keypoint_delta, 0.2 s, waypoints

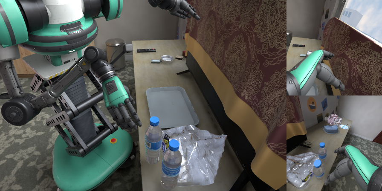R -30 420 471, 46 89 8, 18 -1 -98, 96, tips 15 -9 124, 21 102 125, 4 103 125, -13 104 122, -28 102 103. L 235 217 908, 85 52 -4, -4 0 -100, 96, tips 15 12 123, 21 -106 124, 4 -106 125, -13 -107 122, -28 -104 102. Camera 695, 0 60 80, 100 0 0

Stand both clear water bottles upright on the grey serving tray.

R509517508498502501498503501t500500500i500501500 L499500500501500500502499500t500500500
